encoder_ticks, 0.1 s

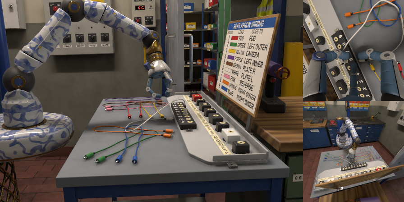R joints -20 35 -7 84 -26 60 -93, 609 32 964, 18 -41 -89, -46 77 -45, 24, tips 0 -20 133, 18 10 133, -17 10 132. Torso joints 495. Base. Camera 513 -1078 1203, 4 97 -22, 100 -4 -3
1823,2443,1969,3003,1749,2728,993,24,0,-20,133,18,10,133,-17,10,132,495,0,0,2048

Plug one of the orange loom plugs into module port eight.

1953,2437,1982,2984,1894,2726,1003,25,0,-20,133,17,10,132,-17,9,132,495,0,0,2048
